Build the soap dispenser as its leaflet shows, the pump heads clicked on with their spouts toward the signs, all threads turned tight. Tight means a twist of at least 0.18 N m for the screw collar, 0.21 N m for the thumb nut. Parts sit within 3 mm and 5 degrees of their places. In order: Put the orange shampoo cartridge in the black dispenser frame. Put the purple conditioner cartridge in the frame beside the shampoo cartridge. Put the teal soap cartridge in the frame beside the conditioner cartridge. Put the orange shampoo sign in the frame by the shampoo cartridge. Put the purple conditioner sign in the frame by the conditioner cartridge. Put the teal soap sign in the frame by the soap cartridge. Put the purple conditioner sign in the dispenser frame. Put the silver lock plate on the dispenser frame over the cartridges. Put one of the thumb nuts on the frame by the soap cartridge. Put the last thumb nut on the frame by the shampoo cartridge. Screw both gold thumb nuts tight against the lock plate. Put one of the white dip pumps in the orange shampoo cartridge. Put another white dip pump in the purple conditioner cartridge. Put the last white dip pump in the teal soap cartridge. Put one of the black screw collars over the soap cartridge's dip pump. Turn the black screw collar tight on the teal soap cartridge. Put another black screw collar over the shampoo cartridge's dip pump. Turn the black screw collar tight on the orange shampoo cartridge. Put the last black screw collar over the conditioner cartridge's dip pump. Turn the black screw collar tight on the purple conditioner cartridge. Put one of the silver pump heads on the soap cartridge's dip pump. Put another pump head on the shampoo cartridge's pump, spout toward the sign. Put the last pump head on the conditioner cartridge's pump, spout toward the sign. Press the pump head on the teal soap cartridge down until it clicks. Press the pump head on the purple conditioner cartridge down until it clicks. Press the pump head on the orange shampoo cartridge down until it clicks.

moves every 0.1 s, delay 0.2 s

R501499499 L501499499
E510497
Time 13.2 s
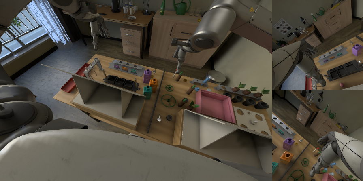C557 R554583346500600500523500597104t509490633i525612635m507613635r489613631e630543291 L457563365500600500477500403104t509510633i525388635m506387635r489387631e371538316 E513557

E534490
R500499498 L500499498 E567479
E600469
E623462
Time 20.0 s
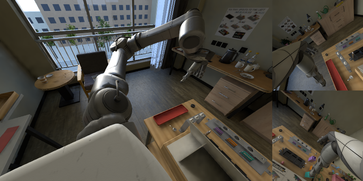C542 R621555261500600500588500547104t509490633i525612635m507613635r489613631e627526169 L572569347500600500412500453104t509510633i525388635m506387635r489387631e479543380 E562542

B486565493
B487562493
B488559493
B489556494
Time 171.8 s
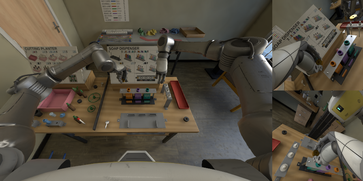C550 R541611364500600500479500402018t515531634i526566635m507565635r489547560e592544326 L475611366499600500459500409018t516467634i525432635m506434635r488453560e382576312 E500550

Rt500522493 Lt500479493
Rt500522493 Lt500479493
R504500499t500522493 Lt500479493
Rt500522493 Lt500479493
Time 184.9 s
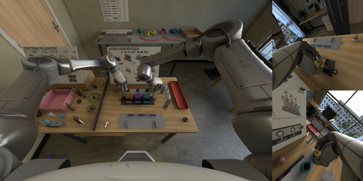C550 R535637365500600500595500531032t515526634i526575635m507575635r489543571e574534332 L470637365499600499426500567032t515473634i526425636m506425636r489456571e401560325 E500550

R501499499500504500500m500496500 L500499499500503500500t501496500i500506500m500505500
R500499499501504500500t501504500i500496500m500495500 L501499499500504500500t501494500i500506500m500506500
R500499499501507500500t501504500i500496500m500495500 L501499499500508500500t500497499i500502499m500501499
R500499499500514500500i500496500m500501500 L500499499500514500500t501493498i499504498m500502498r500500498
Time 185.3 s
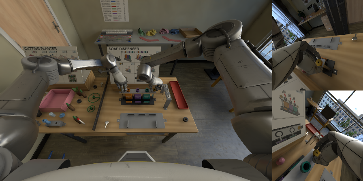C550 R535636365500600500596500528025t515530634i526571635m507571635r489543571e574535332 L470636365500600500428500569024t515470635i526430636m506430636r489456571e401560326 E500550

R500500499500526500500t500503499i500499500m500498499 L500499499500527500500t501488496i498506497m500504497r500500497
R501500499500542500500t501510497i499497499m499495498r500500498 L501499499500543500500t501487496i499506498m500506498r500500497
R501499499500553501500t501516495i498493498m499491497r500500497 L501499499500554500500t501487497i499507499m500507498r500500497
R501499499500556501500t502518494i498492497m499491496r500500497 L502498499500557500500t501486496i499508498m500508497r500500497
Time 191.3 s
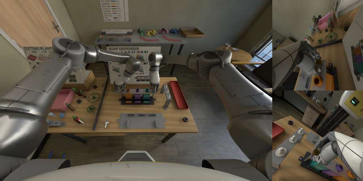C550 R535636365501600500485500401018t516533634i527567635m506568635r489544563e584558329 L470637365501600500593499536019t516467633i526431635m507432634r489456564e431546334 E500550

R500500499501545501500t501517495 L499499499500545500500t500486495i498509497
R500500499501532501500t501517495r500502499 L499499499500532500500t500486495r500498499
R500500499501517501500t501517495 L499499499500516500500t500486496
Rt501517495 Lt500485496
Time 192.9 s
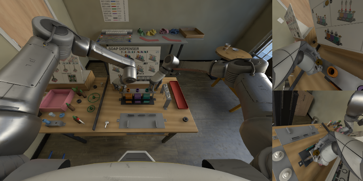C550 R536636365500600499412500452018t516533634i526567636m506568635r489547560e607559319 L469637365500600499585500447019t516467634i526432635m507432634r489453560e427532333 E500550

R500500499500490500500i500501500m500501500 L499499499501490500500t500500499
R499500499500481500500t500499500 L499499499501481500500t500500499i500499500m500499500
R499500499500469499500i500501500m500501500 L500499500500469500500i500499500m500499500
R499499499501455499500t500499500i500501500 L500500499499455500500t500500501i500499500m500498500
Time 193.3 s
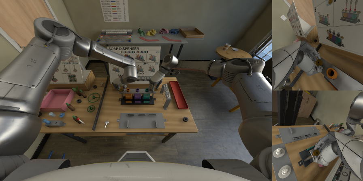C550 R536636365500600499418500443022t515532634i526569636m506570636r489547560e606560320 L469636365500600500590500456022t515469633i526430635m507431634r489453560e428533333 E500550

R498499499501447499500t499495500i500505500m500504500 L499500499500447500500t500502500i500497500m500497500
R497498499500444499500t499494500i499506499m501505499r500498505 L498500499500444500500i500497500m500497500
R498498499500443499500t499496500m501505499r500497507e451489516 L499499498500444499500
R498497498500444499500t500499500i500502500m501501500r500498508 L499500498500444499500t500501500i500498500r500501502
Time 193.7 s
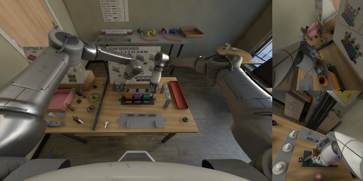C550 R536637365500600501471501404027t515529634i526572636m506573636r489547560e591560327 L469636365500600500597500523026t515471634i526429635m507428635r489453560e432542334 E500550

R499497498500444498500r500499506 L499500498500444500500m500499500r500502505
R499498498500444498500 L499500498500445500500t500501501r500501506
R499499498500444499500r500500502 L499500498500445499500i500499500r500501506e477520495
R499498498500443499500r500500501 L499499499501444499500r500501505
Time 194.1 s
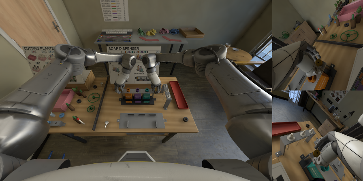C550 R536636365499600501552501414033t515526634i526575636m507575635r489544569e576553332 L470636365500600500548500588030t515472633i526426635m507426635r489455564e430553334 E500550

R500498498501443499500 L499499499501444499500t500501500r500502504
R500498498501444499500 L499500498500444499500r500501503
R499498498500451499500e502476498 L499499498500450499500
R500498499500462500500 L500499498500462499500
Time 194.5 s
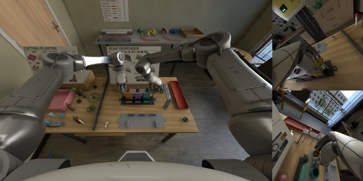C550 R536637365499600501598501481032t515527634i526575636m507575636r489544571e572543332 L470636365500600500467500594031t515473634i526425635m507426635r489457570e416559331 E500550

R500499499500477500500 L500499498501476499500
R501500499500490500500 L501499499501490499500
hold
hold
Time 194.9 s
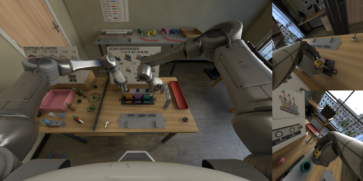C550 R535637365500600500595500530032t515527634i526575636m507575636r489544571e574535332 L469636365500600500426500567032t515474634i526425635m507426635r489456571e401561325 E500550

hold
hold
hold
L501500497
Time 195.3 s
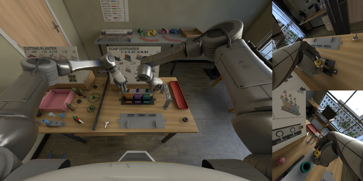C550 R535637365500600500595500530032t515527634i526575636m507575636r489544571e574534332 L469636365500600500426500567032t515474634i526425635m507426635r489456571e400561325 E500550

hold
hold
hold
R501499499500502500500t501503500i500495500m500496500 L501498499500501500500t500497500i500503500m500502500
R501499499500503500500t501505500i500494500m500494500 L501498499500502500500t501495500i500504500m500504500
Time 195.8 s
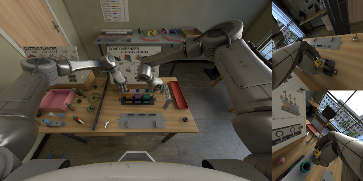C550 R535637365500600500595500530032t515527634i526575636m507575636r489544571e574534332 L469637365501600500426500568032t515474634i526425635m507426635r489456571e399561324 E500550

R500499499500503500500i500494500 L501499499500503500500i500504500
R500499499500505500500t501504501i500495500m500494500 L500500499500505500500t501496500i500505500m500504500
R501499499500511500500t500499500i500498500m500499500 L500499499501511500500t500501500i500504500m500504500
R501499499500519500500t500506498i499496498m499496498r500500499 L501499499501520500500i500504500m500501500
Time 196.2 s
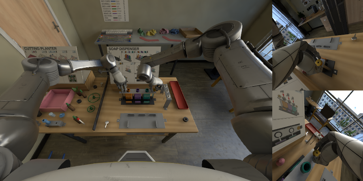C550 R535637365500600500597500526023t515530634i526569636m507570636r489544571e574535332 L470637365501600500429501570024t515470634i526429635m507429635r489456571e400561325 E500550

R500500499500535500500t501513496i498494498m499494497r500500497 L502499499500535501500t500494498i499501499m500502499
R500500499500549500500t502518494i498492497m499492496 L501499499500550501500t501486497i499505498m500504498r500500497
R501500500500555500500t501517495r500500497 L502499500500556501500t502481495i498507497m500507497
R501500499500557500500t501517495i499491497m500491496r500500497 L502498499500558501500t501484495i499509497r500500497
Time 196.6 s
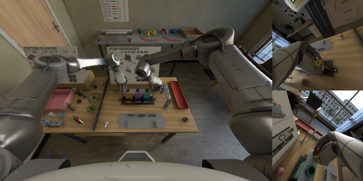C550 R536636365500600500599500486020t515532634i526568635m506568635r489544569e572539333 L470637365501600500462500592022t515469634i526431635m507431635r489456571e409561328 E500550

R501499498500557500500t501516495r500500497 L502498499501558501500t501485495i498510497m500508497r500500497
R500500498500556501500t501516495r500500497 L501498498501558502500t501485495r500500497e534479507
R500500499501556501500t501517495r500501497 L501498498501558502500t500486496r500500497
R501499499501557501500t501516495r500501497 L501498499500558501500t500485496r500499497
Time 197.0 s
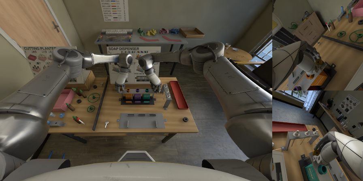C550 R535636365501600500555499416019t516532634i526567635m507568635r489544565e573551332 L470637365502600500545499589019t516466633i526431635m507431634r489456567e426556333 E500550

R501500498500557500500t501516496r500501497e533515490 L500498499500558501500t500485496r500499497
R500500499500557500500t500516495r500501498 L500498499500559500500t500485495i499510497r500499497
R500500499501556501500t500517495 L500498499500559500500t500485495
R500500499501555501500t500517495r500502499 L500498499501556500500t500485495r500499498
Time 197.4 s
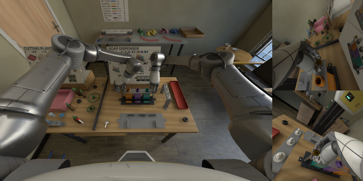C550 R535636365501600499473500404019t516532634i526567635m507568635r489545562e585558329 L470636365500600500597500524019t516467634i525431635m507432634r489455563e432545334 E500550

R500499499501545501500t500517495 L500498499501545500500t500485495
R500499499501531501500t500517495 L500498499500531500500t500485495r500499499
R500499499501517501500t500517495 L500498499500516500500t500485495r500499499
Rt500517495 Lt500485495
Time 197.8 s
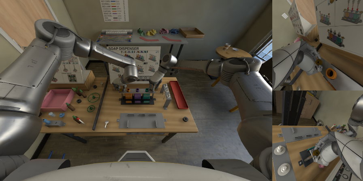C550 R535636365501600499416500446019t516533634i526567635m507569635r489547560e604560321 L470636365500600500587500451019t516467633i526431635m507432634r489454561e428534334 E500550

Rt500514496i499493498m500492497 Lt500485495
Rt500516495i498492498m500491497 L500498499500500500500t500485495
Rt500517495 Lt500485495
Rt500517495 Lt500485495
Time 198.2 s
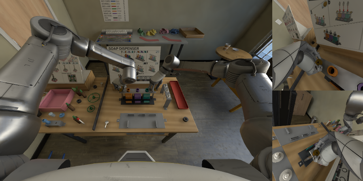C550 R536636365500600499411500454019t516533634i526567635m507569635r489547560e608559318 L470636365500600500583500444019t516467633i526431635m507432634r489454560e427532333 E500550

R500500499500499500500t500512496i499493498m499493497 Lt500489497i499507498m500506498
R500500499500497500500t500504499i500498499m500497499 L500498499500497500500t500496499i500502499m500502499
R500500499500494500500t500499500i501500500m500501500 L500498499500493500500t500501500i500499500m500499500
R500499499501485500500i500501500 L500498500500485500500e508506502
R500500499501475499500t500499500i500501500m500501500 L500499500501475500500t500501500i500499500
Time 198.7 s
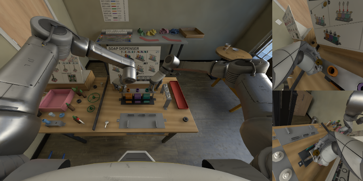C550 R536636365500600499412499453020t516532634i526568635m507569635r489547560e608560319 L470636365500600499583500444020t516467634i526431635m507431635r489454560e427532333 E500550

R499500499500461499500t500499500i499501500m500501500 L499500499501461500500i500499500m500500499
R498499499500450499500t500497500i499502500m500503500 L499500499500449499500t500502500i500497500m500498500
R498499499500445499500t499496500i500504500m500504500 L499500499500444499500m500498500
R498498499500444499500t500498500i500503500m500503499 L499500498500443500500m500498500
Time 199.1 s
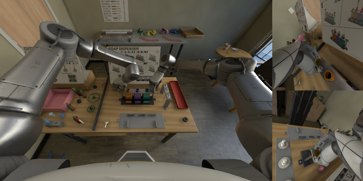C550 R536637365499600500435500424024t515531634i526570636m507572636r489547560e598560324 L470636365500600500598500479023t515469634i526430635m507429635r489454560e430537334 E500550

R498497498500443499500t500499500i500503500r500498503 L499499498500443500500m500499499
R498497498500443498500t500499500r500499505e460483510 L499499498500444499500t500501500i500499500m500499500r500502504
R499498498500443498500r500499506 L499500499500444499500t500502500r500501506
R499498498500443499500m500500501r500499506 L498500499500443499500i499499500r500501507
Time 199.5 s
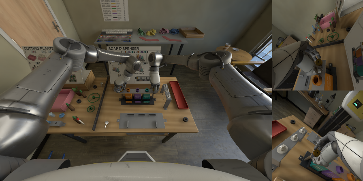C550 R536637365499600500512500401030t515528634i526573636m507575635r489547561e580557330 L470636365500600500580500559028t515471634i526427635m507426635r489454560e432549334 E500550

R499499499500444499500r500499505 L498500499500443499500r500501506
R499498499501444499500r500498504 L498500498500443500500m500499500r500501505e465514491
R500498498501443499500r500499503 L499500498500443500500r500501504
R500498498500445499500 L499499498501445499500t500501500
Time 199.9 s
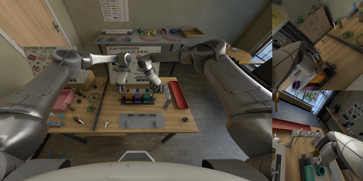C550 R536637365499600500582500442032t515527634i526574636m507575636r489545568e572548333 L470636365500600500509500600030t515472634i526426635m507426635r489455567e423558332 E500550

R500499498500456500500 L499499498501456499500
R500499498500469500500e504485498 L500499498501468499500
R501499499500484500500 L501499499501483499500
R501499500500495500500
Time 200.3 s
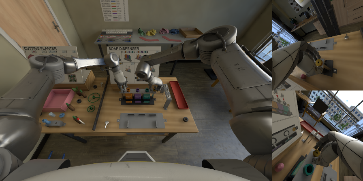C550 R536636365500600500599500516032t515527634i526574636m507575636r489544571e574537332 L470636365499600500437499577031t515473634i525426635m507425635r489456571e405560327 E500550

hold
L501500499500500499500
hold
hold
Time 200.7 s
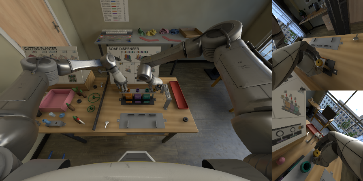C550 R535637365500600500595500530032t515527634i526574636m507575636r489544571e574535332 L470636365499600500426500567032t515473634i525426635m507425635r489456571e400561325 E500550

R501499498501501500500i500497500m499497500 L500499498501502500500i500501500m500501500
R501499498501503500500t501503501i500494500m499494500 L501499498500503500500t500497500i500504500m500504500
R501499499500504500500 L501499499500504500500t501493501
R500500499500504500500t501504501i500494500m500494500 L501499499500505500500t501492501i500504501m500504501
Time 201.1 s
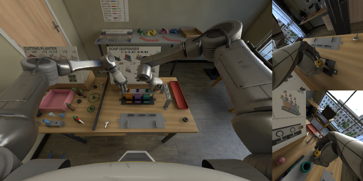C550 R535637365500600500595500530031t515527634i526574636m507575636r489544571e574535332 L470637365500600500426500567031t515473634i525426635m507425635r489456571e400561325 E500550

R500500499500509500500t501505500m500496500 L500499499500509500500t500497500i500504500m500504500
R500499499500516500500t500501499i500498499m500499499 L500499498500517500500t500502500i500499500m500505500
R500499499500530500500t501508498i499496499m500496498r500500499 L501499498501531501500t501495498i500503499m500502499
R500499499500543500500t501514495i498492497m500493496r500500497 L501499499501544501500t501487497i499505499m500504498r500500498
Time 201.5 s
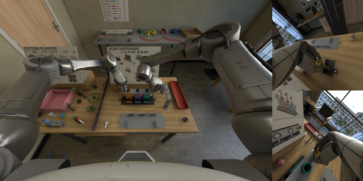C550 R536637365500600500598500521022t515531635i526568636m506569636r489544571e573536332 L470637365501600500432501574022t515468635i526430636m507430636r489456571e402561326 E500550

R501499498500549500500t502518494i498489496m500490496 L501499499500550501500t502479494i499509498m499506497r500500497
R501500498501549501500t501517495r500500497 L501498498500552501500t502480494i499509497m499507497r500500497
R501499498501549501500t501517495i498489497r500500497 L501498498500552501500t502481494i499510497r500500497
R501499498500549500500t501517495r500500497 L501499497500551501500t501482495r500500497
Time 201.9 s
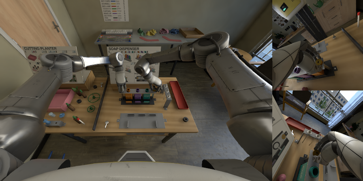C550 R535637365501600500594499465020t516532634i526568635m507568635r489544569e571544333 L470637365501600500483500599020t516467634i525431636m507431635r489456570e417560331 E500550

R500499499500549500500t501518495r500500497 L500499497501551501500t501482495r500500497
R500499499500549500500t501518495r500501497 L500498498501552501500t501482494r500500497
R500499499501549501500t501518495r500501497 L500498498500552501500t501481494r500499497
R501499498501549501500t501518495r500501497 L500499498500552501500t501482494r500499497
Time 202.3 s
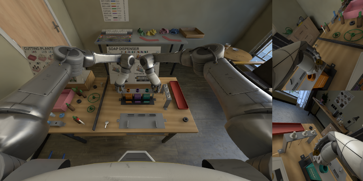C550 R535637364501600500545499411019t516532634i526568636m507567635r489544565e574554332 L470637365502600500556499583019t516467634i526431635m506432634r489456566e428554333 E500550

R501500498501549501500t501518494r500501497e532511491 L499499498500551501500t501482494r500499497e506475499
R500500499500548500500t501518494m500493497 L499498498500549500500t501482494i498510497r500499498
R500499499500539500500t501518494r499501499 L499498499500539500500t501482494
R500499498501528501500t501518495 L499499499500528500500t501482494r500498499
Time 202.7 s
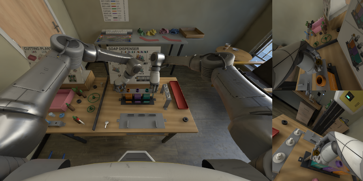C550 R535636365501600500474500404019t516532634i526567636m507567635r489545562e587559328 L470637365501600500598499520019t516466634i526431635m506432634r489455562e431543334 E500550

R500499498501514501500t501518494 L499499499500515500500t501482494
Rt501518495 Lt500485495i499509497m501504498
Rt501518494 Lt500487496i499508497m501503499
Rt501518494 Lt500487497i499508498
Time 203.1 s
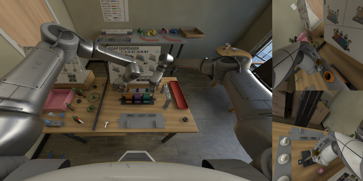C550 R535636365500600499435500424019t516532634i526568636m507567635r488546561e598560324 L470636365500600499597499475019t516466634i525431635m506432634r489453560e430536334 E500550

R500499498501500500500t500512497i499492498m499495499r500501499 Lt500486496
Rt500512497 Lt500484496i499509498m500505499
R500499499500499500500t500506499i499496499m500497499 L499499499500499500500t500492498i499504499m500502499
R500499499500496500500t500501500i499500500m501500500r500499501 L499499499500496500500t500501500i500500499m500500499
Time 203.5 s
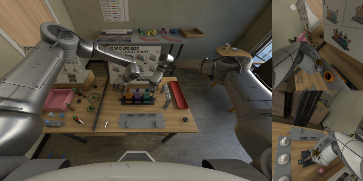C550 R535636365500600499435500424019t516532634i526568636m507568635r488546560e598560324 L470636365500600499597499475019t516467634i526431635m507431635r489453560e430536334 E500550

R500500499500490500500t500500499i500501500 L500499499500490500500i500499500m500499500
R500500499500481499500m500501500 L500499499500481500500m500499500
R500500499500468499500t500499499i500501499m500501499 L499499499501467500500t500500499i500499500m500499500
R499499499501454500500t500499500m500501499 L499500499501453500500t500501500i500499500m500499500
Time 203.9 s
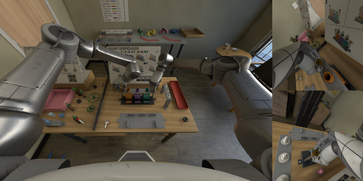C550 R535636365500600499441499419022t515531634i526569636m507569636r488546561e596560325 L470636365500600499598499483022t515469634i526430635m507430635r489453560e430537334 E500550

R498499499501446500500t499495501i500505500m500504499 L499500500500445500500t499504500i500496500m500496500
R498498498500443499500i500506500m500505499r500498505 L499500499499442499500t499504500m500496500
R498498498500443498500m500505500r501499506 L499500498500442499500m500497500r500501502
R499498498500443498500t500499500i500502500m500502501r501499506 L499499498500442500500r500502505
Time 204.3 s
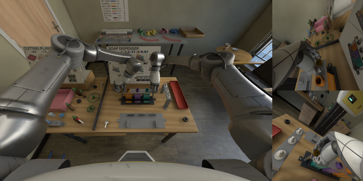C550 R535636365499600500499500400026t515529634i526571635m507571635r488546561e582558330 L470636365500600500589500545026t515470634i526428635m507428635r489453560e432546334 E500550

R499498498500443499500r501499506e479475504 L499499498500442500500r500501506
R499498498500442499500 L499500498501442499500r500501506
R500498498501442499500m500499500 L499500498501442499500r500501505
R500499498501443500500 L499500498501442499500r500502504
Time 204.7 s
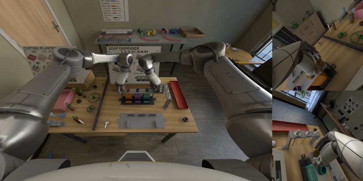C550 R535637365500600500574500433033t515526634i526575636m507576636r489544568e572549332 L470636365500600500523500597031t515473634i526426636m507425635r489455565e425557333 E500550

R500498498500450500500r500500501 L500499499500448499500r500501503
R500499498500462499500 L500498499500460499500
R500499499500476500500 L500498499501475499500r500500501
R501499499500490500500 L501499498501490499500
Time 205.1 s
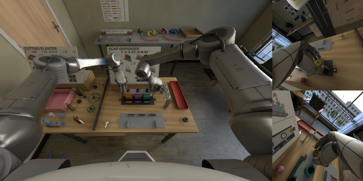C550 R536637365500600500600500509033t515526634i526575636m507575636r490543571e573538332 L470637365499600500443499582031t515473634i526426636m507425635r489456570e407562327 E500550

R501499499
L501500499500500499500
hold
hold
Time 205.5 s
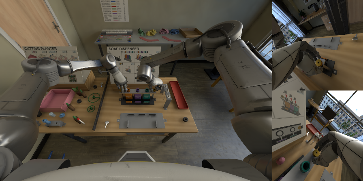C550 R535637365500600500595500531033t515526634i526575636m507575636r490543571e574535332 L470637365499600500426499568031t515473634i526426636m507425635r489456571e400562325 E500550

R501499499500501500500t501503500i500496500m500496500 L501498498501502500500t500497500i500504500m500503500
R501499499500503500500t501505500i500494500m500494500 L501499499501503500500t501496500i500506500m500504500
R501499499500504500500i500494500 L501499499500503500500m500504500
R500499499500504500500t501504500i500494500m500495500 L500499499500505500500t501496500i499505500m500504500
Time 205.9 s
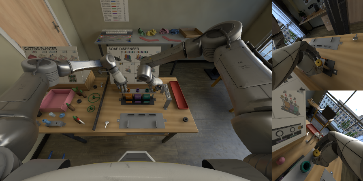C550 R535637365500600500595500530032t515527634i526575636m507574636r490543571e574535332 L470637365500600500427500568030t515473634i526426636m507426635r489456571e400562325 E500550

R500499499500509501500t501504500 L500499499500510500500t500501500m500504500
R500500499500517501500t500503499i499497499m500497499 L501499499500517500500t500501500i500501500m499500500
R500500499500530500500t501510497i498494498m500494497r500500497 L501499499500532501500t500493498i499504498m500502499r500500499
R500500499500543500500t501517495i498491497m499491496 L501500499500545501500t501485496i499508497m500505497r500500497
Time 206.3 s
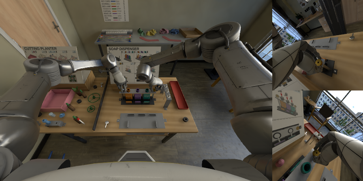C550 R536637365500600500598500521022t515531634i526569636m507569636r490543571e574536332 L470637365501600501433500574022t515470634i526432636m507430635r489456571e402562326 E500550

R501500500500549500500t501517495r500500497 L501499500500551501500t502481495i498510497m500507497e549491515
R501499500500550501500t501517495i499489497m499491496r500500497 L501499499500552501500t501484495r500500497
R501499499500551501500t501517495r500500497 L501499499500553501500t501485496i498511497m499507498r500500497
R501500499500551500500t501517495r500500497 L501498499500553501500t501485496r500500497
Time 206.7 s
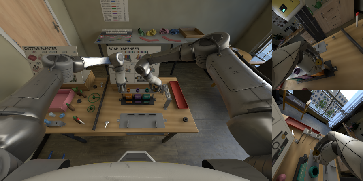C550 R535637365500600500594500465019t516533634i526568636m506567635r490543569e572544333 L470637365501600500486500599019t516467633i526431635m507432634r489456569e417560331 E500550

R501499500500550500500t501517495m500492497r500500497 L501499498501553501500t501485496r500500497
R501499500501550500500t501517495r500501497 L500499498501553501500t501485495i499512496r500499497
R501500499501550500500t501517495r500501497 L501499499500552501500t501485495r500499497
R501500499501550501500t501517495e528513492 L501499499500552501500t501484495i499511497r500499497
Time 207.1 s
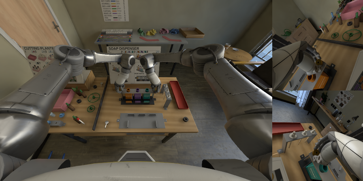C550 R535636365500600500544500410019t516533634i527568636m506567635r490543565e575554332 L470636365501600500560499580019t516467634i525432636m506432634r489456565e429553334 E500550

R501500499501551501500t501517495r499501498 L500499498500553500500t500484496i498510497
R501500499501549501500t501517495 L500499498500551500500t500485495r500499498
R501499499500540501500t501517494r500501499 L500499498500541500500t500485495
R501499498500528501500t501517494r500502499 L500499498500529500500t500485495r500498499
